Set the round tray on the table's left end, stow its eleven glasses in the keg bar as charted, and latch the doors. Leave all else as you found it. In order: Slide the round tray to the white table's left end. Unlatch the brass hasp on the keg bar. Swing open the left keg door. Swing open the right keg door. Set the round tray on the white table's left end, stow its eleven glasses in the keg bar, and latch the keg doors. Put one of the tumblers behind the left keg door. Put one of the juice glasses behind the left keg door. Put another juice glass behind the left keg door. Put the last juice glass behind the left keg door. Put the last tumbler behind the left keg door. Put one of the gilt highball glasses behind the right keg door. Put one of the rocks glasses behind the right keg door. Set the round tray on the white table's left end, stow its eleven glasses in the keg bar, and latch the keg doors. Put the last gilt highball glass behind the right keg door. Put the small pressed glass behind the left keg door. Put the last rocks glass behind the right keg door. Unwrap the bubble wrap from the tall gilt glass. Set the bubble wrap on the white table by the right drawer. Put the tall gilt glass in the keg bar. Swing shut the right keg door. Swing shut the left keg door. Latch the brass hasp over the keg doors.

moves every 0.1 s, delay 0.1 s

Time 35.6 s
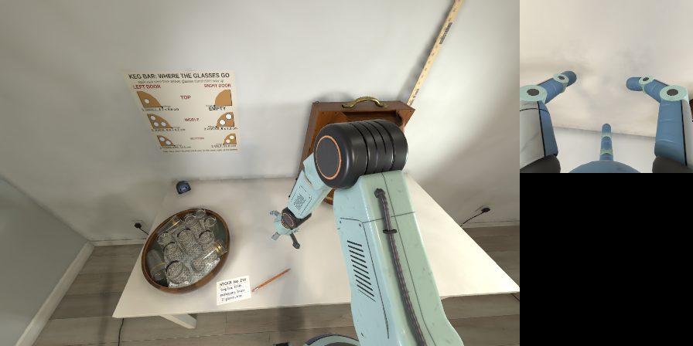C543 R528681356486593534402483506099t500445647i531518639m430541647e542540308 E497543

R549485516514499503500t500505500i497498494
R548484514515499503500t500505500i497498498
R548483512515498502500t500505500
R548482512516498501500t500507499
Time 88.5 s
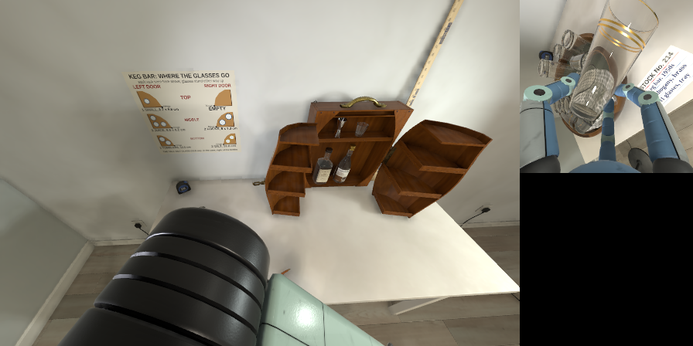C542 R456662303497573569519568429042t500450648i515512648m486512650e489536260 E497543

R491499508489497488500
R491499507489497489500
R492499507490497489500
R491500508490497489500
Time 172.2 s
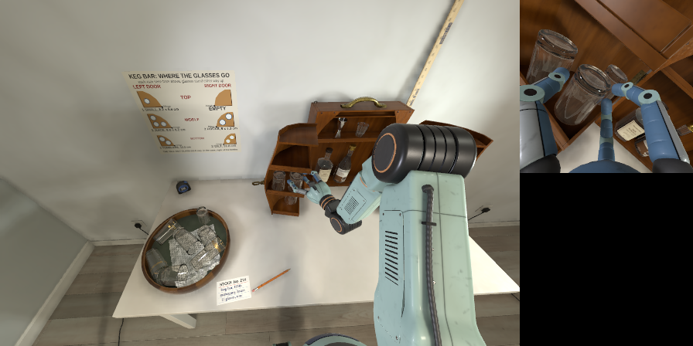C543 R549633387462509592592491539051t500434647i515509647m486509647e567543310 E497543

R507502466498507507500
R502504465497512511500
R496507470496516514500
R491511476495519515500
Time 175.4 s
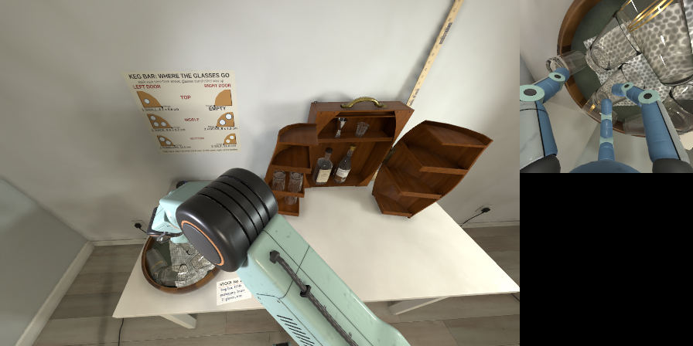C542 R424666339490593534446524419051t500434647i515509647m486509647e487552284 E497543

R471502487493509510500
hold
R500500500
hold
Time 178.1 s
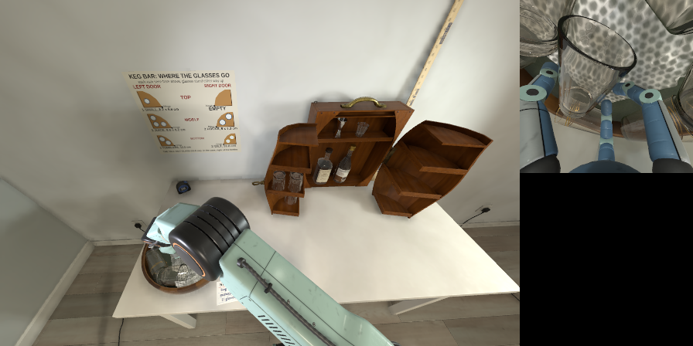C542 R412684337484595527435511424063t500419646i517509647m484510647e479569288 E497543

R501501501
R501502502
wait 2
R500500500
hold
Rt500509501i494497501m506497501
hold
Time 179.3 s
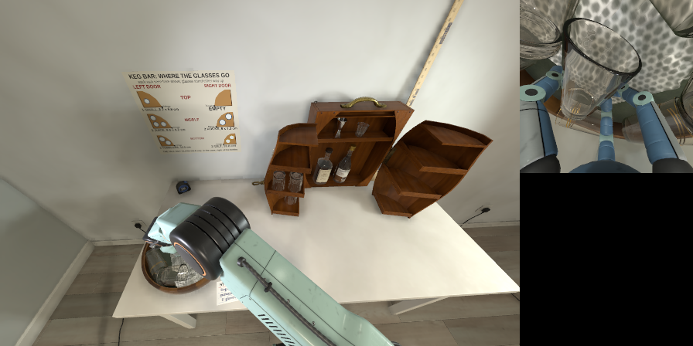C543 R413685338484595527436511424045t500431647i510506648m490506648e480569288 E497543

Rt500513499i495496498m507494496
Rt500516498i493493496m509490494
Rt500518499i491490494m509488493
Rt500519501i490488493m508486493
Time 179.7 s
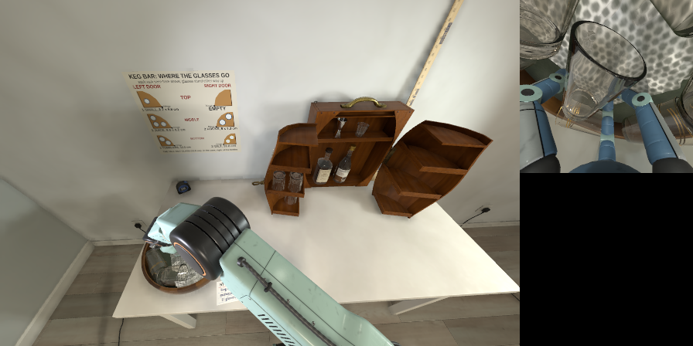C543 R413685338484595527436511424041t500437645i509507648m491508648e480569288 E497543

Rt500515503i491487493m507484493
hold
hold
R502484500500499499500
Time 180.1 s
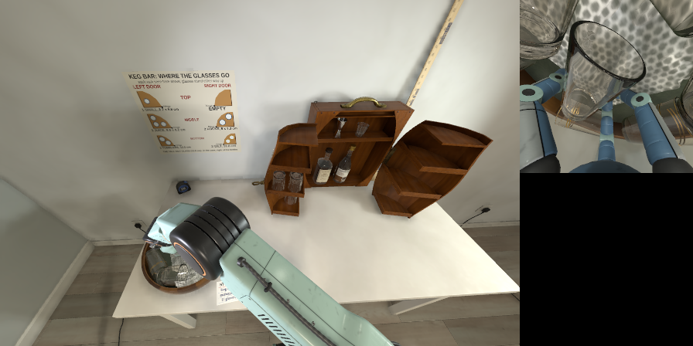C542 R412685338484595527436511424041t500435646i508506648m490506648e480569288 E497543

R504467499501498498500
R512460498505494495500
R522461497509489490500
R532466498512484486500
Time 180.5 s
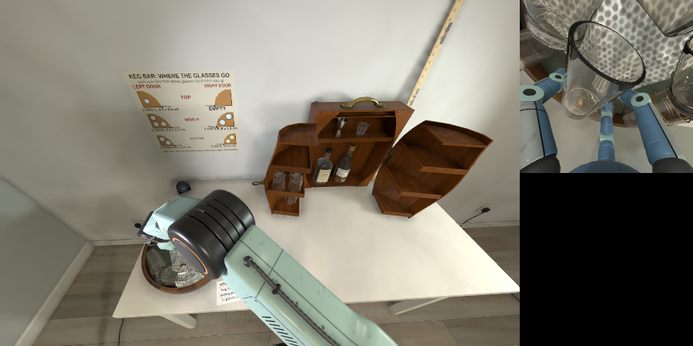C543 R416672337487594531442518421041t500435646i508506648m490506648e484556284 E497543

R540474500514482482500
R546482504515481479500
R549488507515481477500
R551494511514482476500
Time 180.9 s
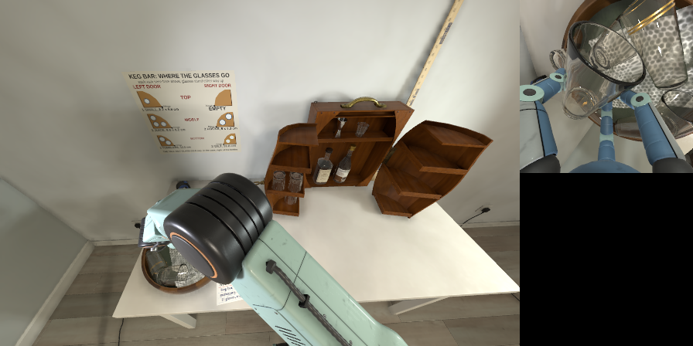C542 R435662338501588548473547416041t500435646i508506648m490506648e490545280 E497543

R553498514514483475500
R554502515513483474500
R554504515512483473500
R554505515510484473500
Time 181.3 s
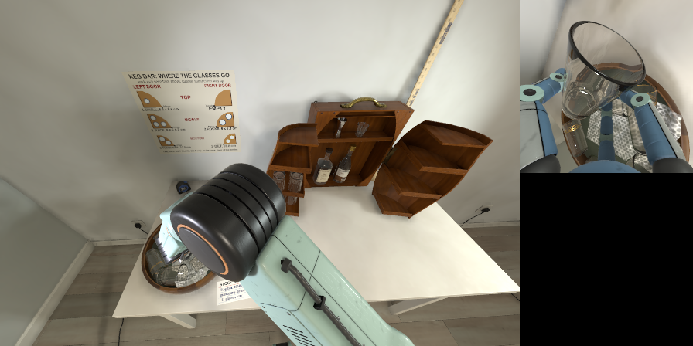C543 R457661345515574566516564425041t500435646i508506648m490506648e492544282 E497543

R556506515509483473500
R554506513507483474500
R554506511506483473500
R555506512505483474500
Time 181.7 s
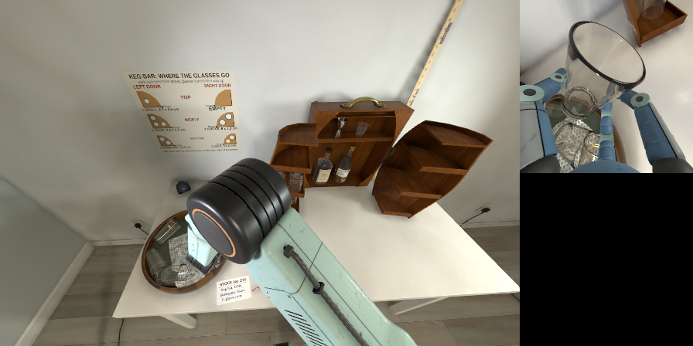C543 R481663351523557579558557442041t500435646i508506648m490506648e495547289 E497543

R554505513503483476500
R554506515503484477500
R554507517503485478500
R552507519503487480500
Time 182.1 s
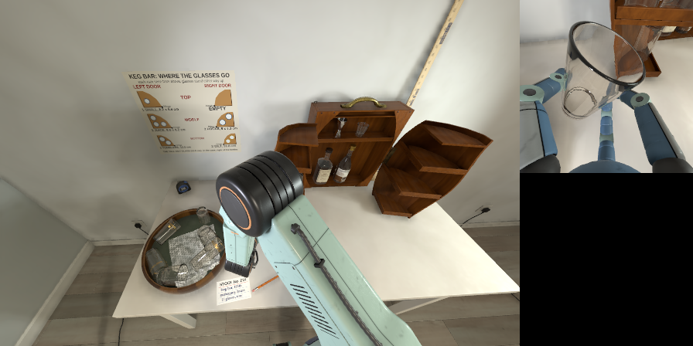C542 R505666357520545587587533463041t500435646i507506648m490506648e504552301 E497543

R552508519504487481500
R552509517505487483500
R550510514505488486500
R531506507503492492500
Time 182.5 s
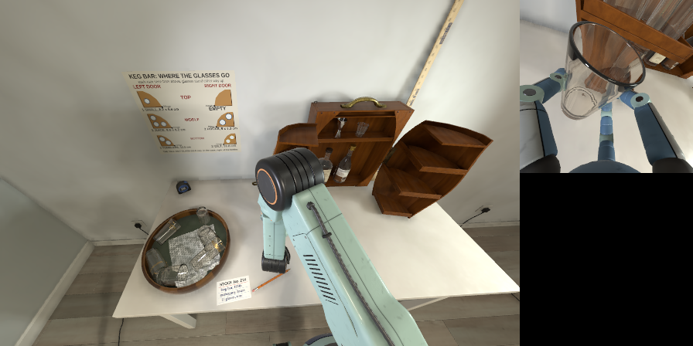C543 R527669365513535593598508483041t500435646i507506647m490506648e521562317 E497543

R510502502
hold
hold
R501499502499501500500
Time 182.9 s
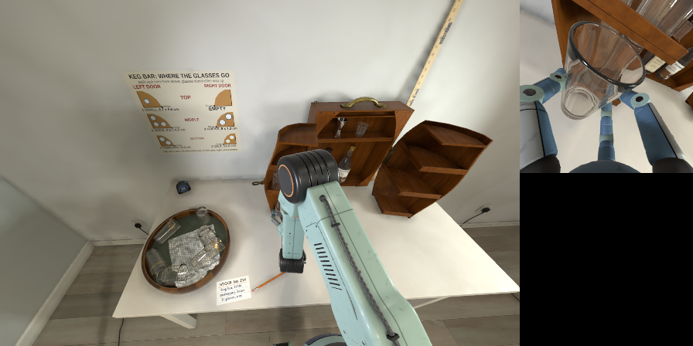C542 R532670367510533594599504488041t500435646i507506647m490506648e524563319 E497543

R502499504498501499500
R501500505497500498500
R501500505497500498500
R501499507498500499500
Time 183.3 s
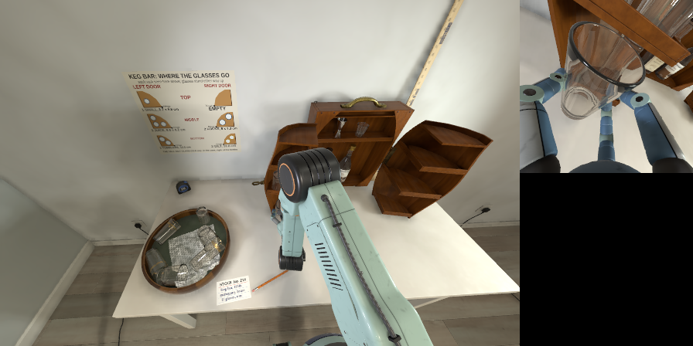C543 R533670368511536593599501487041t500435646i507506647m490506648e525561318 E497543

R501499509498500499500
R502499511
R502499513
R502499515
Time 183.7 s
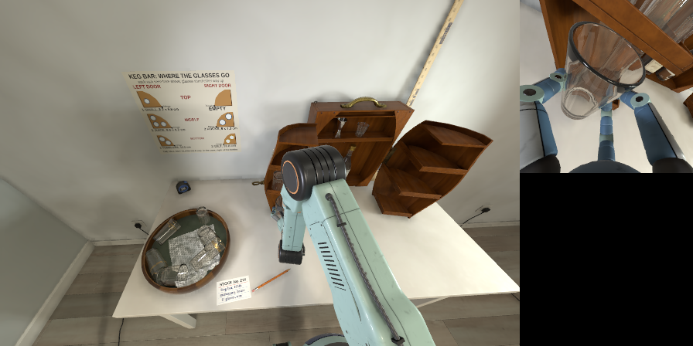C543 R533670373512538592599500487041t500435646i507506647m490506648e527560318 E497543

R502499516
R502499516
R502500516
R502500516
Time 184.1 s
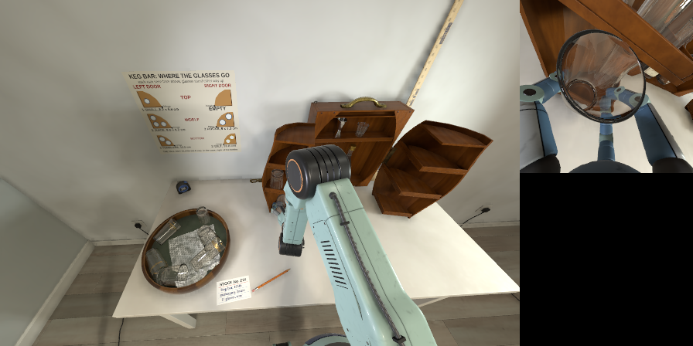C543 R534670379512537592599499487040t500435646i505505646m489505648e529560319 E497543

R503499516
R505499518i504500501m504499498
R506500520i506500502m507499497
R505502520t500514501i508500502m506497497
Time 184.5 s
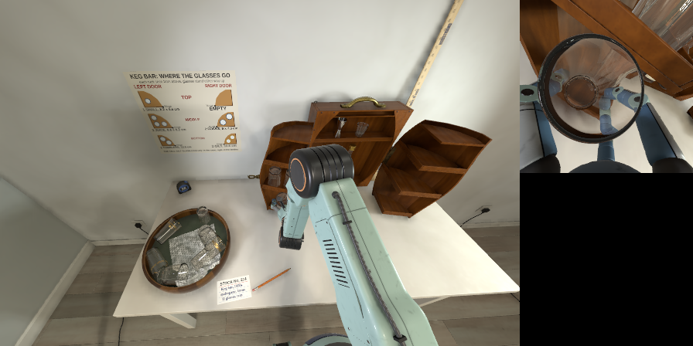C542 R535670386512537592599499487040t500437647i506507647m491508648e532560320 E497543

R502500513t500509501i506495501m505491496
Ri502491499
R503499506i497488497m502492498
R503504505
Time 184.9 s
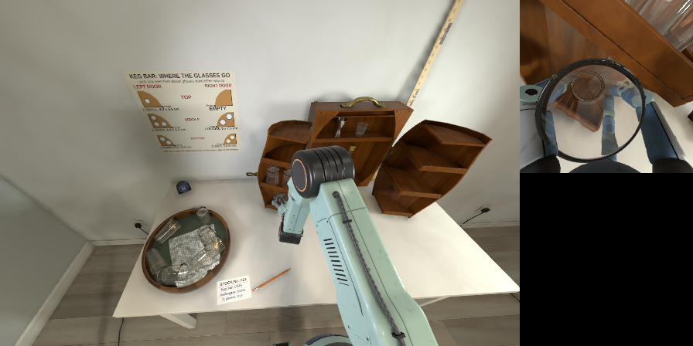C542 R535670389512536592599498487042t500438647i512507649m494510647e532562321 E497543

R502508504
R502512502i491497496m504495498
R501512499i488496494m505496497
R502508499i487495493m506498497
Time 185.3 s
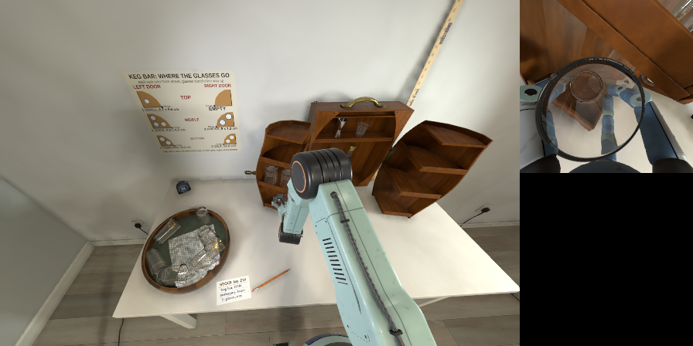C542 R535674390511537592599500488041t500437647i510506648m493509648e532565322 E497543

Ri488493493
Ri489491493m506498497
Rt500509501i490489493m506498497
hold
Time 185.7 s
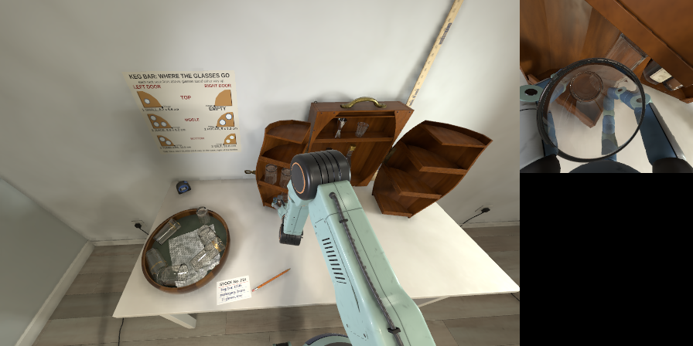C542 R535675390511537592599500488040t500437647i507507647m494510647e532565322 E497543

R501500501
R500499502500500500500i499495498
R501498503t500508501i498493497
R501498504i498490497
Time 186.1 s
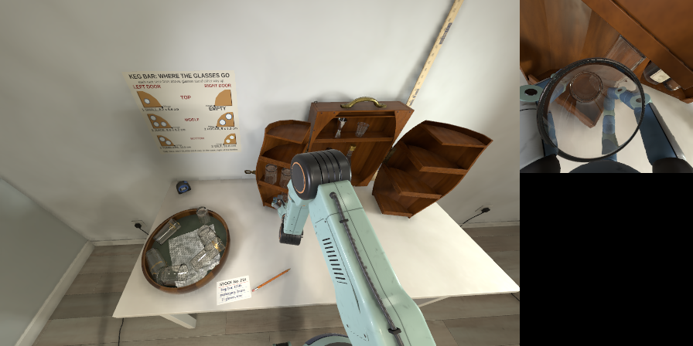C542 R535675390510537592599501489041t500437647i508507647m495510647e532565322 E497543

Ri497488496
Rt500507501i496486495
Ri494485494
hold
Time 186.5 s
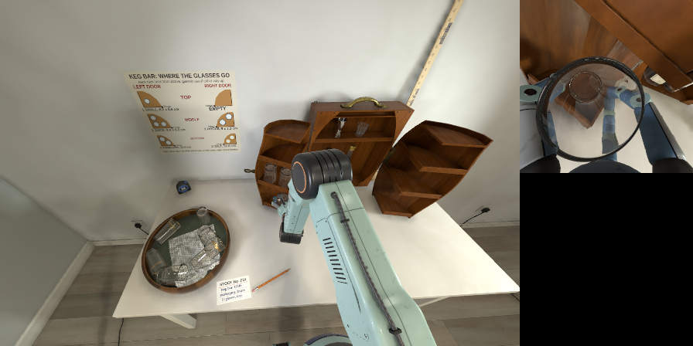C542 R535674391510537592599501489040t500436647i508505647m496510647e533565322 E497543

hold
hold
Rt500492499i506503500m491498500
Rt500491499
Rt500490498i506503500m492499500
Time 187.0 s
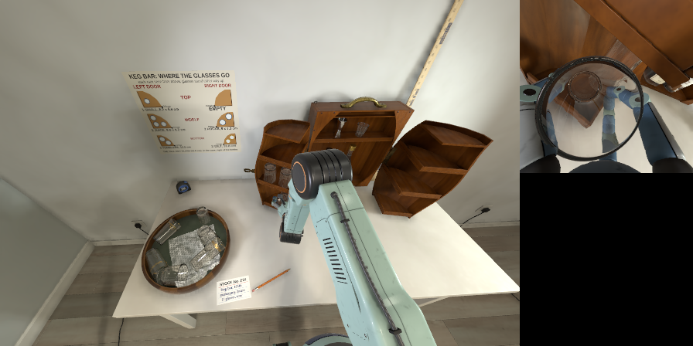C542 R535674391511537592599500488045t500431646i510505647m492508646e532565322 E497543

Rt500492498i506504500m493502500
R500501500t500494499i501501500
R500501500t500497501
Rt500501501i498499500
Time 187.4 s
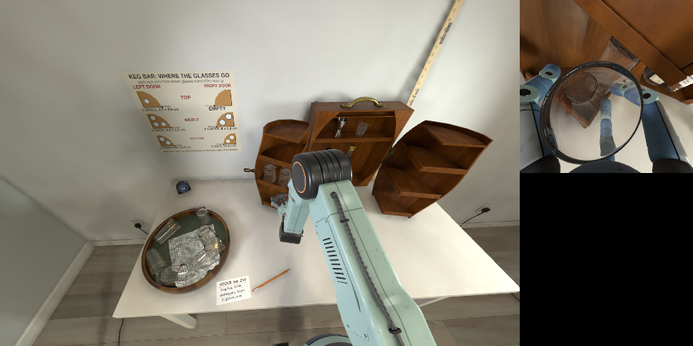C542 R535674391511537592599500488060t500421644i515508647m485509646e532565322 E497543

Rt500502501i497498500
Ri495498501
Rt500499500i494497500
Rt500497500
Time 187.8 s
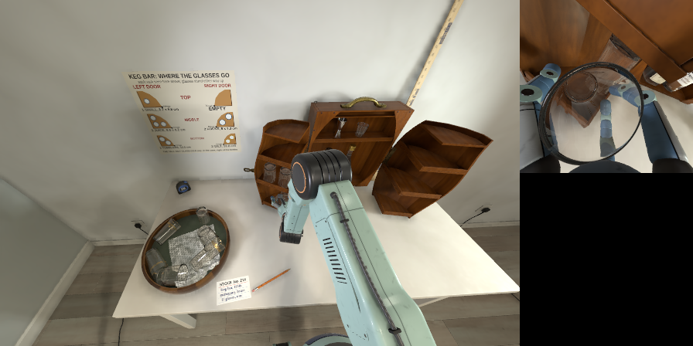C542 R535674391511537592599500488058t500422645i512507648m484509646e532565322 E497543

Ri498498499
Rt500497500i501499499
Rt500511502i505500499m506497500
Rt500516503i507500500
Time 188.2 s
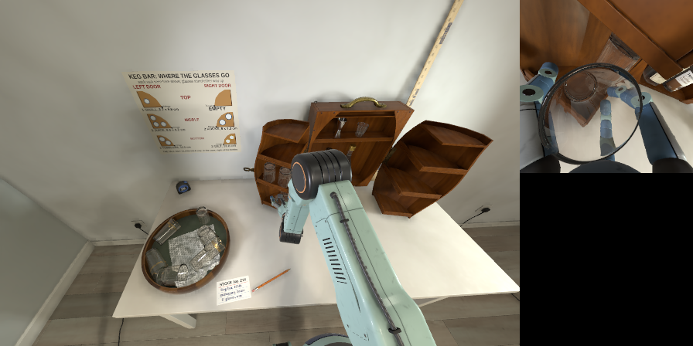C543 R535674391511537592599500488059t500418645i510506648m484509646e532565322 E497543

Rt500514502i508501500m505497500
Rt500508501i506502500
Ri502502500
Ri496501501m501499500
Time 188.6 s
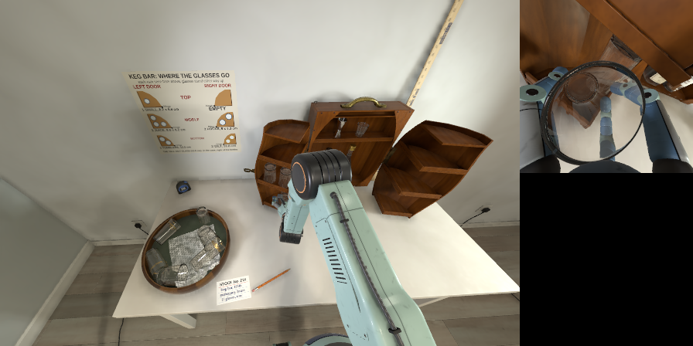C542 R535674391511537592599500488051t500433648i518508647m489507647e532565322 E497543

hold
hold
hold
Ri496496499
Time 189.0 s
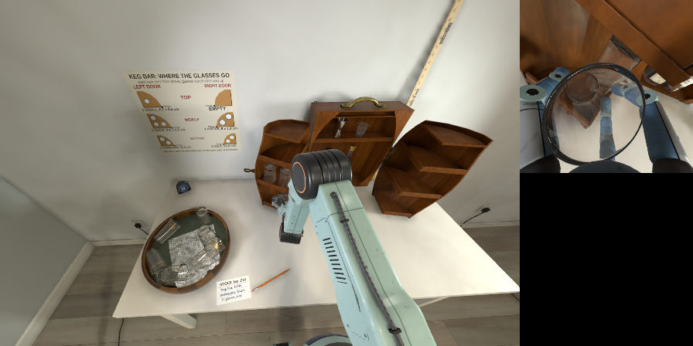C542 R535674391511537592599501488049t500433648i515510649m489507647e532565322 E497543

Ri495493497m502498499
Ri494492497
Ri494492497m503497499
hold
R498499500500501500500i499498500
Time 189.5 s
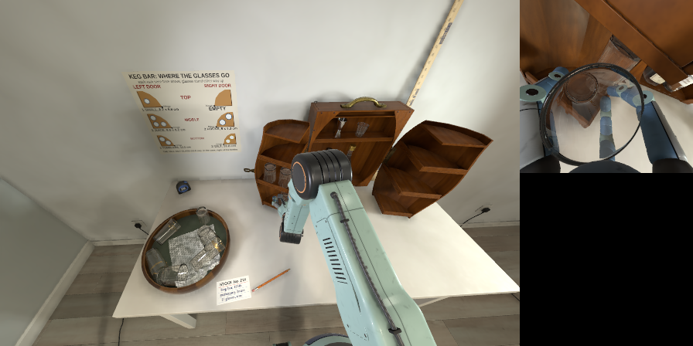C542 R535674391511537592599501488044t500432647i510504646m490505647e532565322 E497543

R496498501499502499500
R494497502498503499500
R492497502497505500500
R490498502497507500500
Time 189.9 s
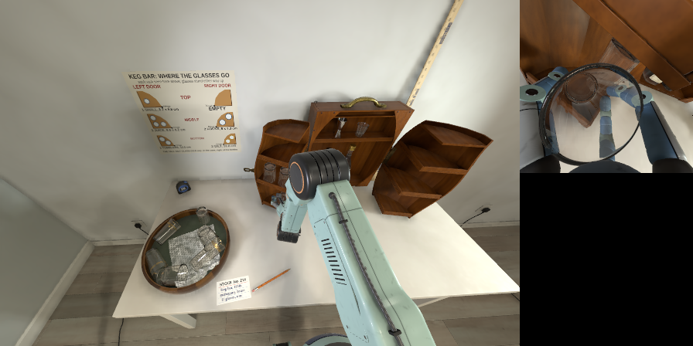C543 R534674391515539591599499485044t500432647i511505647m490505647e529563320 E497543

R489498502496507500500
R489498503495507500500
R490498503494507500500
R491498503494506501500
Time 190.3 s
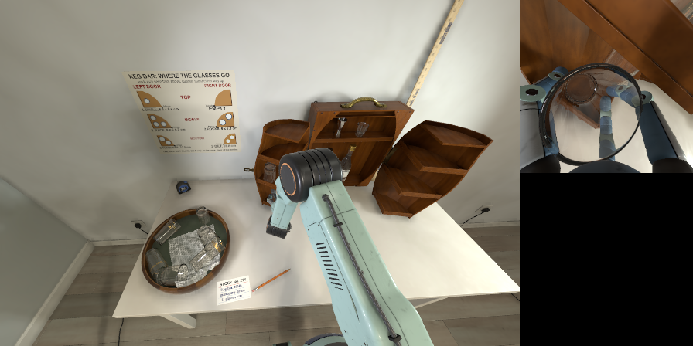C543 R529673392524545586597497474044t500432647i511505647m490506647e523561317 E497543

R491498503494506501500
R492499503494505501500
R493499502494504501500
R495500501496503501500
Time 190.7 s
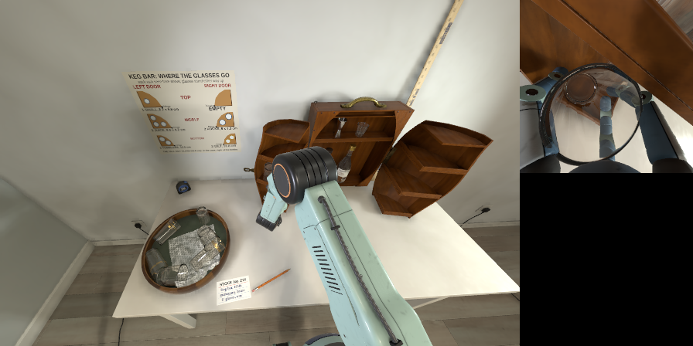C543 R526673393531553579594495467044t500432647i511505647m490506647e521559315 E497543

R497501501
R499501500499501501500
hold
hold
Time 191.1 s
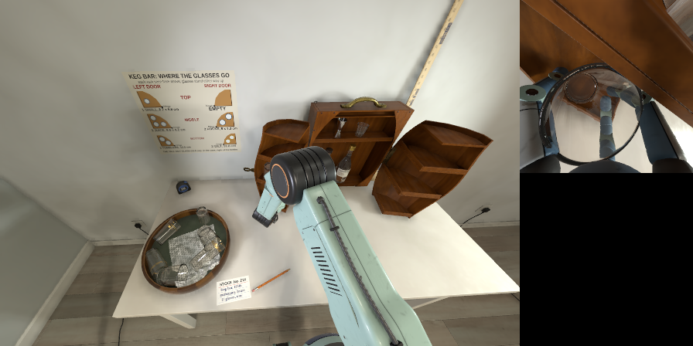C542 R525674394532555577593495464044t500432647i511505647m491506647e520559315 E497543

Rt500492499i506504500m494504500
Rt500490498
Rt500488497i506503499m494503499
Rt500489497i506503499m497502500
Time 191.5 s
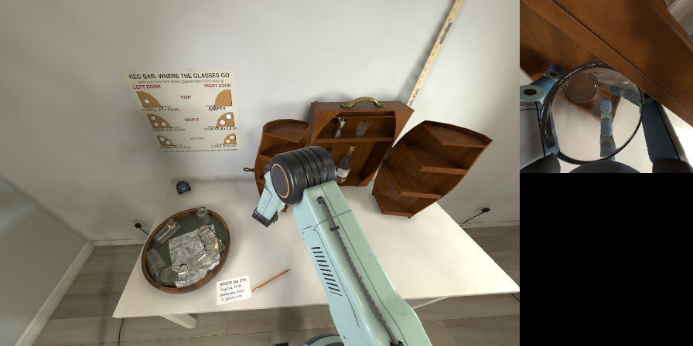C542 R525674394532555577593495464059t500423646i516508647m486509647e520559315 E497543

Rt500494499i504502500m500500501
Rt500497500i501501501m500499501
Rt500502501i499500501m501499500
Rt500504501i498500500
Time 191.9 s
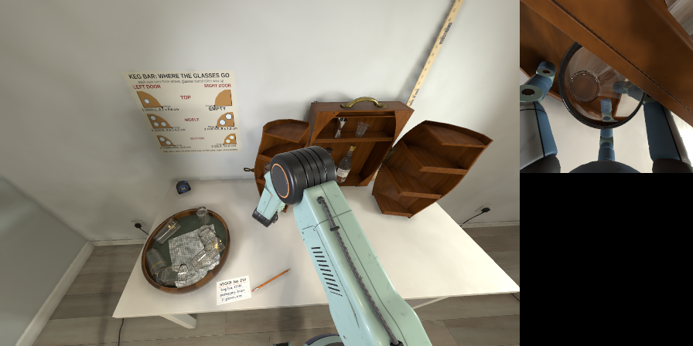C543 R525674394532555577593495464066t500417645i519510647m485509647e520559315 E497543

Rt500505501
Rt500504501
hold
Rt500502501
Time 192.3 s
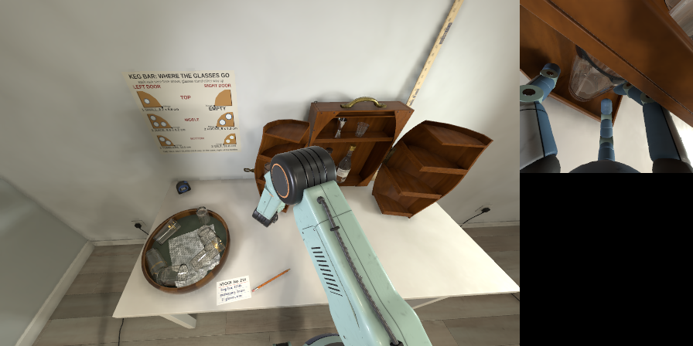C542 R525674394532555577593495464061t500422646i518510647m485509647e520559315 E497543

hold
R499500499
R499500493
R497500486
R492500476
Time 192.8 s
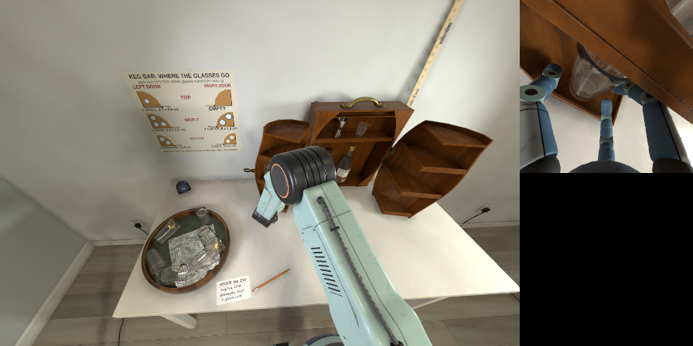C543 R525674392532555577593495464060t500423647i518510647m485509647e519558314 E497543

R485500470
R476500472499502501500
R467500477498505503500
R458500485497507506500
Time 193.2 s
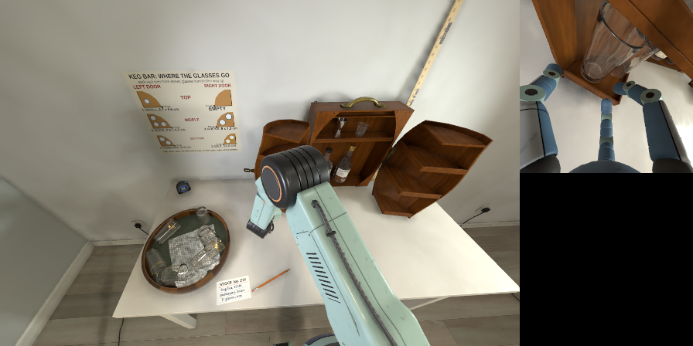C542 R516674380533556576593497463060t500423647i518510647m485509647e511556309 E497543

R450501493495508508500
R445504497494508510500
R443505499493507512500
R444505499492506513500
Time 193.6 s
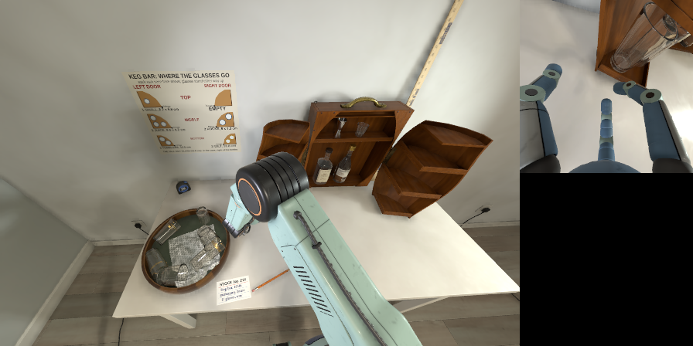C542 R495675377533565568588505452060t500423647i518510647m485509647e502558304 E497543

R444503499491506514500
R444500498492506516500
R445496496493505516500
R448490492494505515500
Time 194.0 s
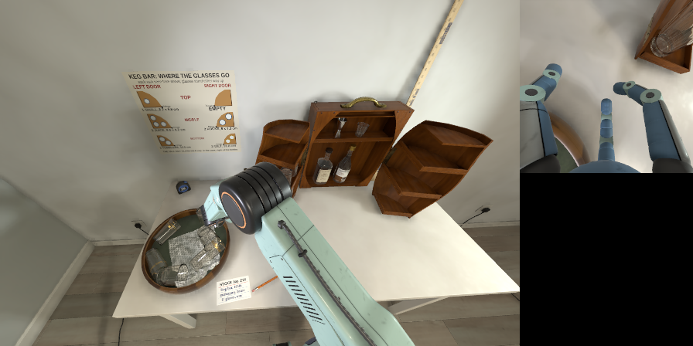C543 R470676376524579557581517443060t500423647i518510647m485509647e496561301 E497543

R449487488494505515500
R450485482495504513500
R452485478495503511500
R452487474494501509500
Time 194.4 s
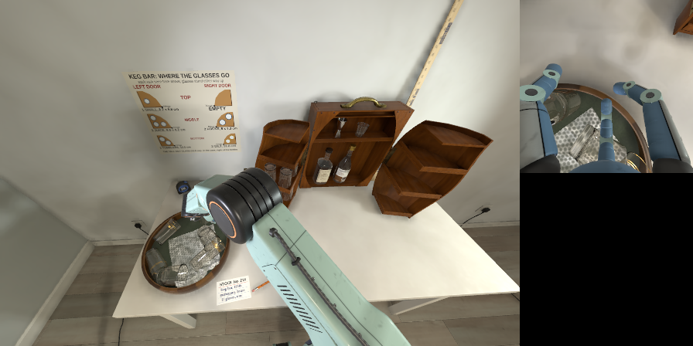C543 R448671369511587549572527436060t500423647i518510647m485509647e491560296 E497543

R453491473494498507500
R453495473494495506500
R452498473494493506500
R452500473494492506500
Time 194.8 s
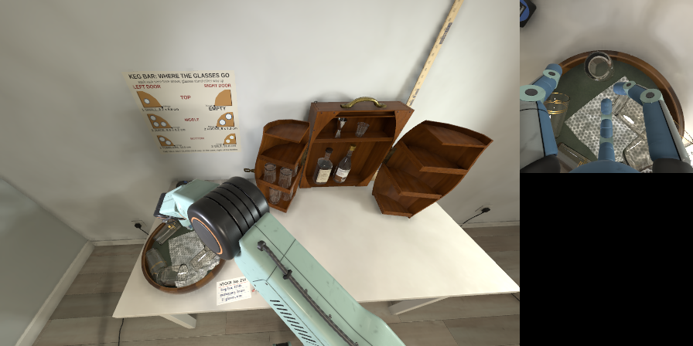C542 R427667358500591541572529436060t500423647i518510647m485509647e485562290 E497543

R452501473495490506500
R453502472495489506500
R457502475496490505500
R475501486497494503500
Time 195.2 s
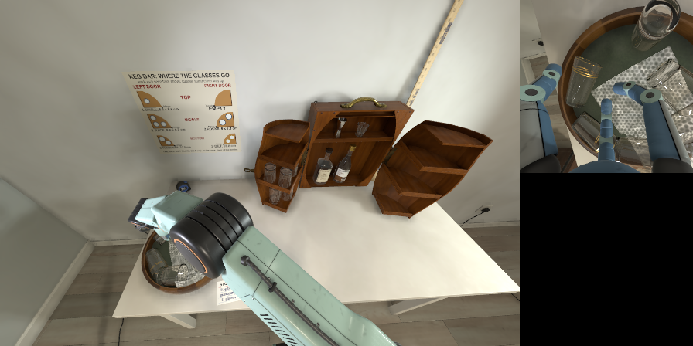C542 R406668345487594533578530445060t500423647i518510647m485509647e479568286 E497543

R492501495499498502500
hold
hold
hold
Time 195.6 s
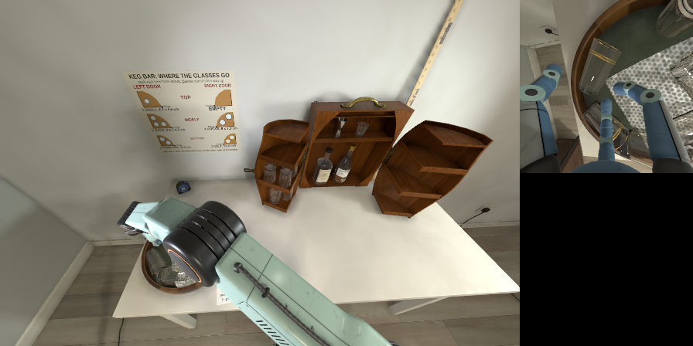C543 R401668343484594531579531447060t500423647i518510647m485509647e478569286 E497543

Rt500503500i499500500
Rt500508500i497499500
hold
hold
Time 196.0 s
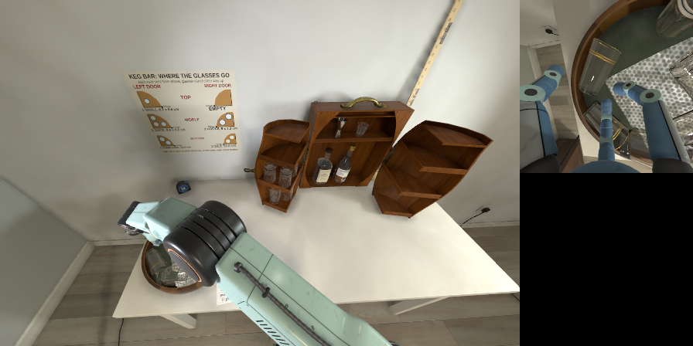C543 R402668343484594531579531447055t500429647i516510647m485509647e478569286 E497543

hold
hold
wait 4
R499512504502499499500
R498524507504498498500
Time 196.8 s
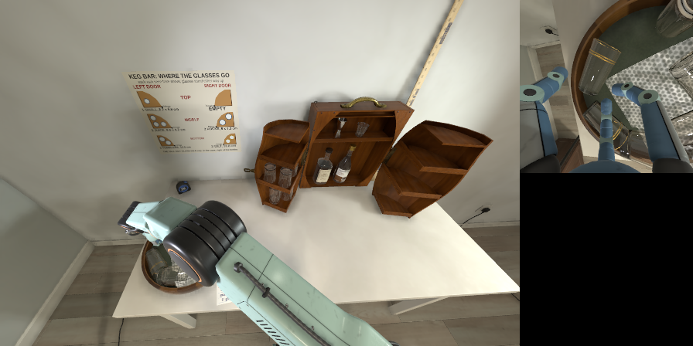C542 R401670344484593532580531448053t500431647i515509647m485509647e477570286 E497543

R498529508503499498500
R498527507502499499500
R499524505
R499520504
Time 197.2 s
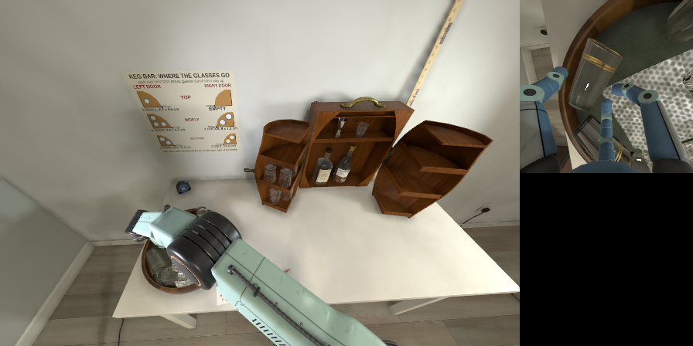C543 R401681346486593535581531450053t500431647i515509647m485509647e475580287 E497543

R499516503
R499512503
R499507502
Rt500499500
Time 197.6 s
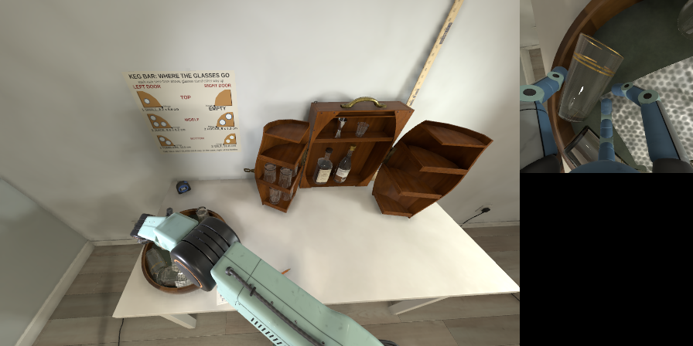C542 R400686348485592535581532450053t500430646i515509647m485509647e474585288 E497543

Rt500498501
Rt500496501
Rt500496501
Rt500498500i494496500m506496500
